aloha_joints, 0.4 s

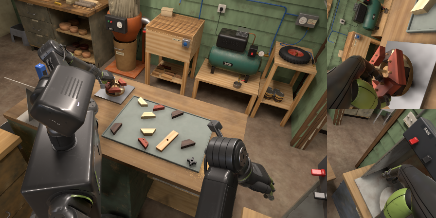R joints 114 46 -74 100 -98 98 -127, 490 -198 430, 0 0 -100, 100 0 0, 96, tips 15 -12 123, 21 106 124, 4 106 125, -13 107 122, -28 104 102. L joints 52 123 -106 90 -163 3 -108, 114 771 84, -14 36 -92, -89 -45 -4, 14, tips 15 -27 124, 15 -67 125, 6 -45 63, -10 -42 56, -22 -42 51. Torso joints 473. Base. Camera 185 -458 991, 18 72 -67, 98 -19 7
[0.900, 2.140, -1.855, 1.573, -2.839, 0.058, -1.889, 0.14, 0.015, -0.027, 0.124, 0.015, -0.067, 0.125, 0.006, -0.045, 0.063, -0.010, -0.042, 0.056, -0.022, -0.042, 0.051, 1.987, 0.800, -1.296, 1.747, -1.708, 1.705, -2.225, 1.00, 0.015, -0.012, 0.123, 0.021, 0.106, 0.124, 0.004, 0.106, 0.125, -0.013, 0.107, 0.122, -0.028, 0.104, 0.102, 0.473, 0.000, 0.000, 0.000]

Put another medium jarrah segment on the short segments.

[0.954, 2.133, -1.881, 1.561, -2.600, 0.069, -2.155, 0.00, 0.016, -0.044, 0.119, 0.017, -0.051, 0.120, 0.006, -0.045, 0.063, -0.010, -0.042, 0.056, -0.022, -0.042, 0.051, 1.988, 0.799, -1.295, 1.745, -1.708, 1.706, -2.226, 1.00, 0.015, -0.012, 0.123, 0.021, 0.106, 0.124, 0.004, 0.106, 0.125, -0.013, 0.107, 0.122, -0.028, 0.104, 0.102, 0.472, 0.000, 0.000, 0.000]
